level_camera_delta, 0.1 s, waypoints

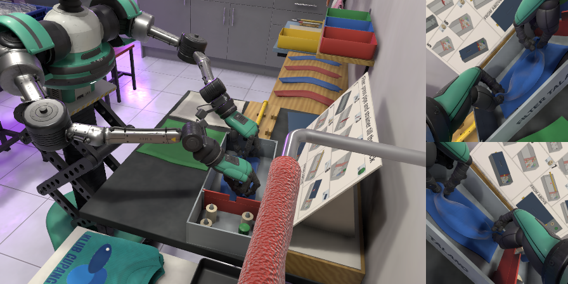R 98 623 674, 13 99 -2, 99 -13 0, 4, tips 15 45 122, 24 61 126, 6 68 124, -10 43 56, -22 42 51. L 127 619 835, 13 99 -3, -85 13 50, 3, tips 16 -33 124, 25 -48 125, 6 -55 123, -10 -43 56, -22 -41 51. Base. Camera 664, 3 57 82, 100 -4 0

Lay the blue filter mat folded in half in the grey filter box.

R502502499499499499497t502506497i499494498m500499500r500500500l501499501 L502502499500500500497t501489497i496508497m500502499r500500500l501501501 B500500500
